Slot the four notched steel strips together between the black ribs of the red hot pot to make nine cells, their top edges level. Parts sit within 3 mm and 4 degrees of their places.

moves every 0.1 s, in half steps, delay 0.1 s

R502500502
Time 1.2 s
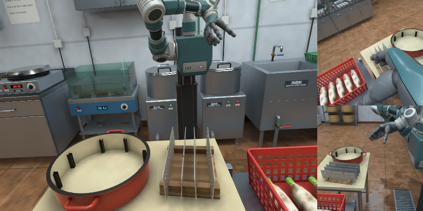C522 R570515469554565446427504432096t515488623i521606624m504606625r487607622l472604602e494480474

hold
Ri501500500r500489501l500498501
Ri502500500m501500500r500458494l502476507
Ri502500500m502500500r502437467l506446496
Rm502500500r503451448l507440468
Rl505463455
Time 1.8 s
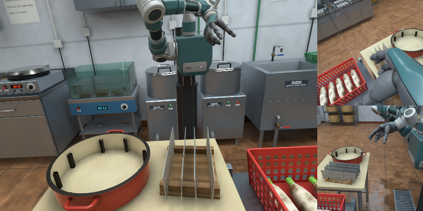C522 R570515469554565446427504432096t515488623i523605624m505606625r488561612l474575609e494480474

Rl501490466
Rl500500486
Ri500498501r500500495l500501494
R506504506504498500500t500506501i500491501m500494500
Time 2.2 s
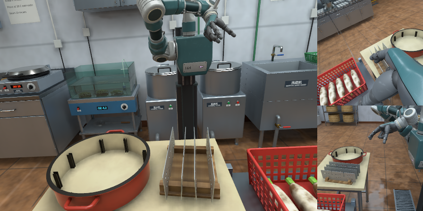C522 R570515469554565446427504432096t515488623i523606624m506606625r490540571l478538563e494480474

R511512509510494499500t500511501i500486501m500488500e494500500
R511512509510494499500t500512501i501488500m500488500e494498502
Rt500513500i501490500m500488500
R502502504t500512500i500489500m500488500
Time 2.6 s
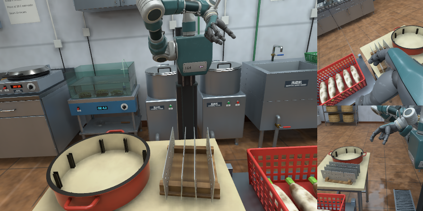C522 R571517470555567451429507430080t515498624i523592626m506595625r490540566l479539560e493480474

Rt500513500i500489500m500488500
Rt500512500i500489500m500488500
Rt500511500i500488500m500488500
Rt500510500i500487500m500488500
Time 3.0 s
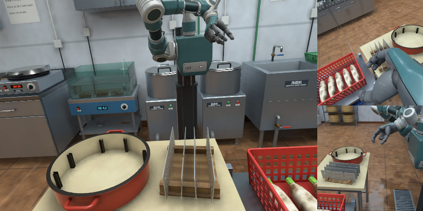C522 R571517471555568451429508430051t515514624i524578626m506580625r490540566l479539560e493480474

R504500504t500509500i500494500m500488500
Rt500510500i500494500m500495500
Rt500503500m500495500
Rt500504500
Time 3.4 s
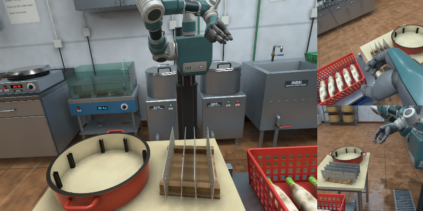C522 R571517471555568451429508430028t515524624i524567626m506567626r490540566l479539560e493480474

Rt500503499i500497499m500497499
R504500502t500502500i500499500m500499500
R504504504504500500500t500501500
R508510508510498499500i500501500
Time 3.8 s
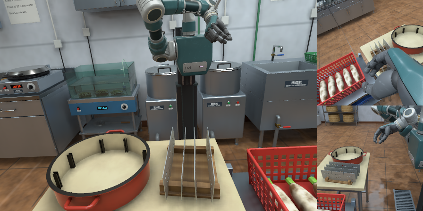C522 R571517471555568451429508430019t515529624i524563625m506564625r490540566l479539560e493480474

R511520511516494499500e494512492
R515530517524490497500e489516491
R519538525534488494500e487524485
R524542535544484492500e487532479
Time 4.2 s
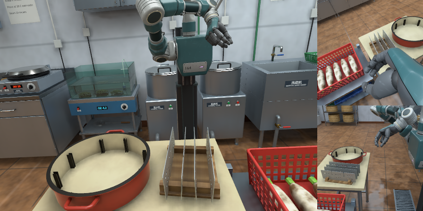C522 R573522474559573464433519429019t515529624i524564625m506564626r490540566l479539560e493482472

R529544547551482489500e485538475
R531542558559480485500e483544475
R536534568567480480500e479552473
R538518578575480474500e476560471
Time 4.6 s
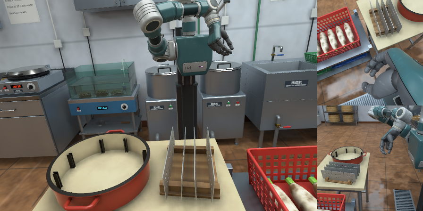C522 R579531485567574501444551435019t515530624i524564625m506564626r490540566l479539560e490489468

R541498584580480468500e474568471
R541474584586482463500e473572473
R540446576590488457500e473578475
R537416560596494451500e471584480
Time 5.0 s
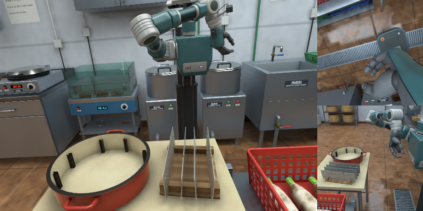C522 R587528504578542546467590472019t515530624i524564625m506564626r490540566l479539560e486501462

R532392532599500447500e469590484
R526372495601508445500e469594488
R517362451603518444500e470600492
R507366405605528446500
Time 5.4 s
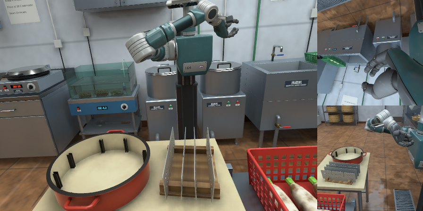C522 R594502508583476549503592540019t515530624i524564625m506564626r490540566l479539560e480518459

R492384358607536450500e468602506
R478414317608542456500e463592514
R465456288606548464500e463592520
R454504270607552472500e469598524
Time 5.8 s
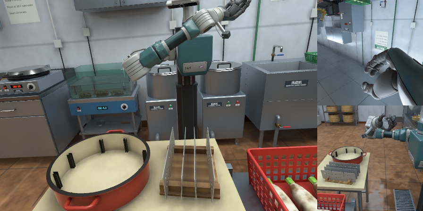C522 R591479474574433489543534584019t515530624i524564625m506564626r490540566l479539560e474536460

R443554267605554482500
R434598279600554493500
R427626302588556501500e474568531
R425642328577554512500e479552527
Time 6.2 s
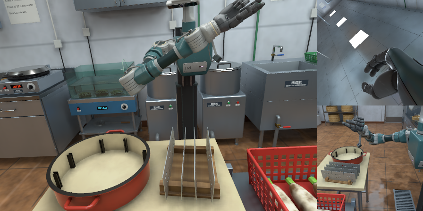C522 R578493424551461423573472562019t515530624i524564625m506564626r490540566l479539560e467553465

R424654358569550522500e479540525
R420658388564544529500e479530523
R420660418560536531500e479528523
R425656446556528531500e483524521
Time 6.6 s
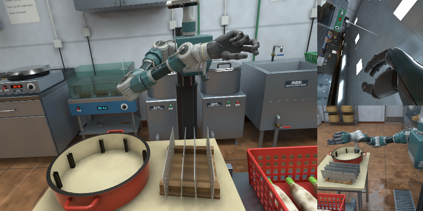C522 R563522397526504403591465523019t515530624i524564625m506564626r490540566l479539560e463562470

R430644468552522529500e483518519
R437630485550516527500e485514517
R444614499543512524500e487512515
R452596509537508520500e489510513
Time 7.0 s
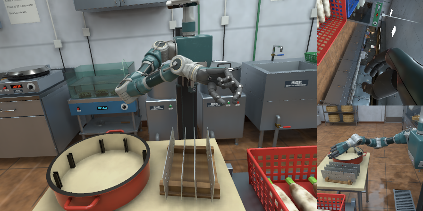C522 R546557389503546411599485496019t515530624i524564625m506564626r490540566l479539560e459567474

R461578514531504516500e491508511
R471558514527502515500e494506508
R479542513519502511500e496504506
R488526509512500505500e496502504
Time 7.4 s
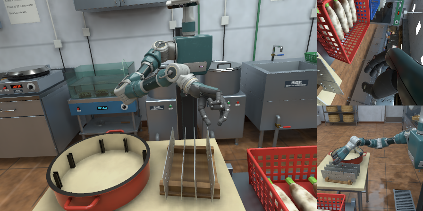C522 R537573391495564423600498491019t515530624i524564625m506564626r490540566l479539560e457569477

R494512506506500504500
hold
hold
hold
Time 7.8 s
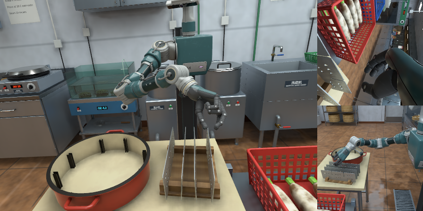C522 R536576392493566426600500491019t515530624i524564625m506564626r490540566l479539560e456569477

hold
hold
hold
R502496502
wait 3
R502506502
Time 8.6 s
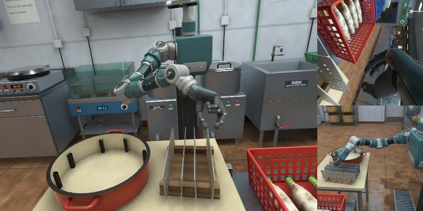C522 R536576392493566426600500491019t515530624i524564625m506564626r490540566l479539560e456569477

R502516502
R502534502
R500548502
R500560504
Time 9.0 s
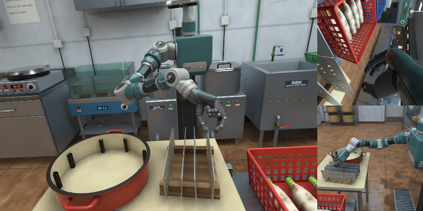C522 R536581392493566426600500491019t515530624i524564625m506564626r490540566l479539560e456570478

R498564504
R500560502500502500500
R500548502
R504536502500500500500
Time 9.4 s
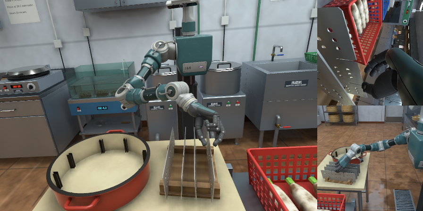C522 R535593392493566426600500490019t515530624i524564625m506564626r490540566l479539560e456575482

R502530502
R502526502
R500520504
hold
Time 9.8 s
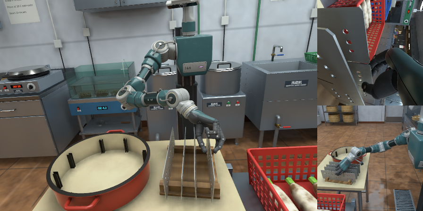C522 R535599392493567426600500490019t515530624i524564625m506564626r490540566l479539560e457578483

R502502502
hold
hold
Rt500503500i500497500m500497500
Rt500505500i500495500m500495500
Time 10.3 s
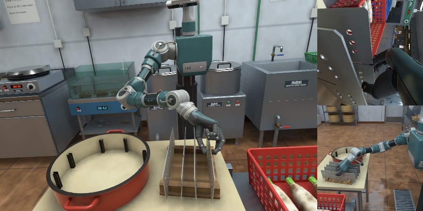C522 R536600392493567426600500490019t515530624i524564625m506564626r490540566l479539560e457579484

Ri500495500m500494500
Rt500505500i500495500m500494500
Rt500504500i500495500m500494500
Rt500504500i500495500m500494500
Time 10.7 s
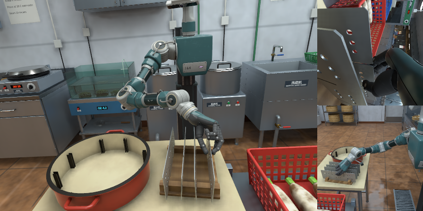C522 R536600392493567426600500490008t515535624i524558625m506557626r490540566l479539560e457579484

Rt500504500i500494500m500495500
Rt500505500
Rt500503499i499498499m500498498
Rt501510496i498497498m500495497r500501498l500500498
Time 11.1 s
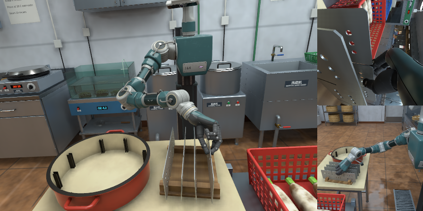C522 R536600392493567426600500490000t515538625i524553626m506552626r490540566l479539560e457579484

Rt501516493i498494496m499492495r500500497l501500497
Rt501517494i498493497r500500497
Rm499491495r500500497l501501497
Rr500500497
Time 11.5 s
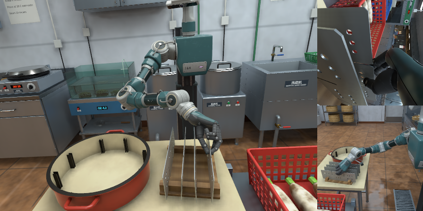C522 R535600392493567426600500490000t515540624i523552625m506552625r490540564l479539557e457579484

R502496502t502515494r500500497l500500498
R502490502r500500497l500500498
R502480502
R502460502t501515494r500501497l500501498
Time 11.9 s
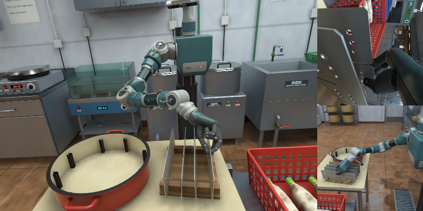C522 R535600392493567426600500490000t515540624i523552625m506552625r490540560l479540554e457578484

R502442504
R502422504
R502410504r499501499l500501499
R500402502
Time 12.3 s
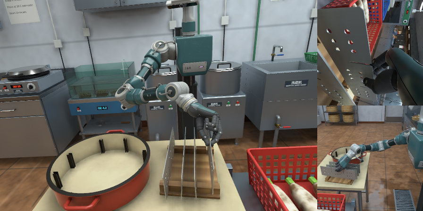C522 R535592392493567426600500490000t516540624i523552625m506552625r491541557l479540552e456575481

R496408502500502500500
R484424501500508500500t500515494i499492497m500492496r500501499l500501499
R470448498500516500500
R452476495500524500500
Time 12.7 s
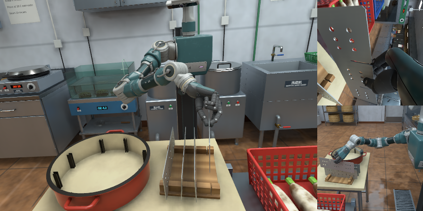C522 R534572392491567426599500488000t516540624i523553625m506551625r490542557l478542551e455567477

R438492493500532500500
R425500492500536502500
R421500492500538502500
R419500490500538500500
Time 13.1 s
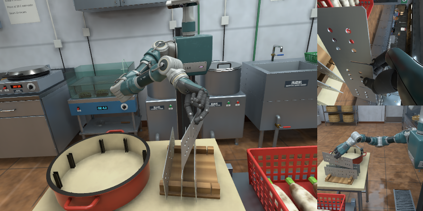C522 R521569390476567430595500468000t516540624i524552625m507552625r490542556l478542551e452566479

R421500490500538500500
R421500490500538502500
R421502490500540502500
R419500490498540502500
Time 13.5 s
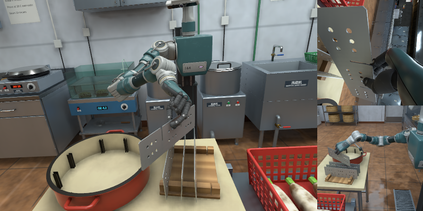C522 R503570388458567439582500443000t516540624i524552625m507552625r490542556l478542551e448566482

R419500490498538500500
R419500488500538500500
R419500488500540502500
R421498488500540502500
